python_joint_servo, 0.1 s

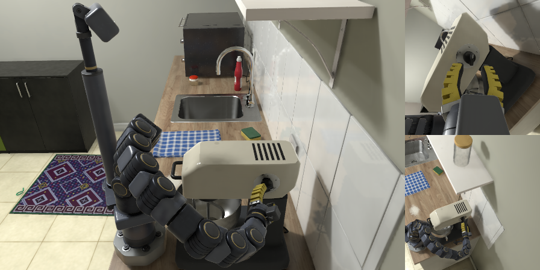R joints 39 12 36 20 9 30 -65, 299 -226 300, 64 74 -22, 29 -49 -82, 35. Camera -9 -699 819, 26 81 -52, 95 -32 -2
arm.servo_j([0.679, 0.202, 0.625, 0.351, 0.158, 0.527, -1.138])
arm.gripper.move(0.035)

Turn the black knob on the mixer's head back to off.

arm.servo_j([0.683, 0.207, 0.628, 0.353, 0.168, 0.527, -1.166])
arm.gripper.move(0.033)
